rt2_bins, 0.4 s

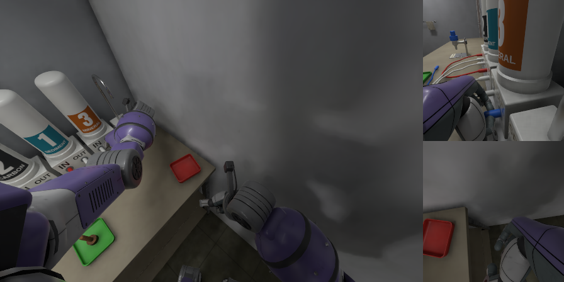R 278 64 88, -9 77 -64, 45 -54 -71, 15, tips 17 26 106, 17 68 107, 7 43 74, -10 40 66. L 443 524 30, 13 50 -85, 93 -36 -7, 0, tips 13 -38 104, 18 -60 108, 7 -45 62, -10 -43 56. Base. Head 14 52. Camera 130 16 589, 60 15 -79, 24 -97 0

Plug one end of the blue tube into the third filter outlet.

0 128 128 128 128 128 128 215 128 128 128 128 128 128 128 128 128 128 128 128 131 128 128 129 129 132 255 128 129 130 128 128 128 128 128 128 128 128 128 128 128 128 128 128
